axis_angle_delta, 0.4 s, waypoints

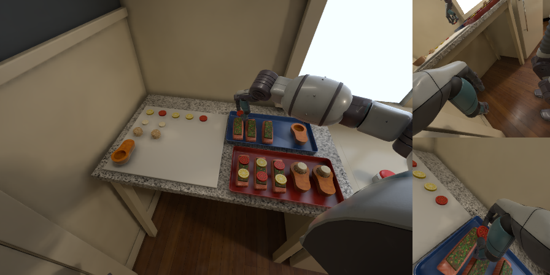R 677 -480 976, 0 -1 -100, 97 -26 1, 19, tips 24 30 133, 25 86 135, 8 54 86. L 271 244 787, 5 -7 -100, -49 87 -8, 35, tips 22 -30 153, 30 -85 155, 6 -86 154. Base. Head -25 46. Camera 112 -34 1542, 63 -29 -72, -42 -91 0

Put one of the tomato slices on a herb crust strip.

right position: 0.1 0.2 -3.0; gripper: 1.8; thumb: 0.0 0.1 -0.1; index: 0.0 -0.2 0.0; middle: 0.0 0.0 0.0
left position: 0.0 0.0 0.0; gripper: 3.5; thumb: 0.0 0.0 0.0; index: 0.1 -0.1 -0.1; middle: 0.0 0.0 0.0
base: 0.0 0.0 0.0
head: 0.1 0.0
